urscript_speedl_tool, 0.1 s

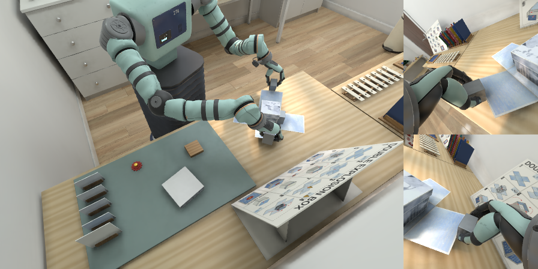R 218 666 476, 10 98 18, 93 -3 -35, 34, tips 12 15 105, 17 62 105, 3 62 105. L 294 665 774, 0 98 -20, -99 3 15, 24, tips 11 -21 104, 17 -58 105, 4 -59 105. Base. Camera 740, -5 80 60, 100 7 0

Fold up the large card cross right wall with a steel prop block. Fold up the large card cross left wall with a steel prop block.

speedl(in_tool([0.029, 0.005, -0.053, -0.05, 0.44, -0.11]), a=5) # right
rq_move(195) # right
set_thumb([0.000, 0.000, 0.000]) # right
set_index([0.000, 0.000, 0.000]) # right
set_middle([0.000, 0.000, 0.000]) # right
speedl(in_tool([0.022, 0.002, -0.047, -0.03, 0.42, 0.09]), a=5) # left
rq_move(224) # left
set_thumb([0.000, 0.000, 0.000]) # left
set_index([0.000, 0.000, 0.000]) # left
set_middle([0.000, 0.000, 0.000]) # left
set_base([0.000, 0.000, 0.00])
